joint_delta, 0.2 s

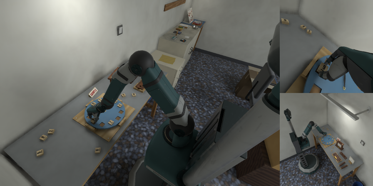R joints -10 36 120 -14 9, 574 113 69, -1 10 -100, 100 5 0, 15, tips 15 26 125, 15 66 126, 7 45 62. Torso joints 650. Base. Camera 70 435 847, 34 -65 -68, -84 -54 9

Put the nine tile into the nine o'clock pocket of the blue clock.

R500501500498503485t501510497i502489497m500500500 B500500500
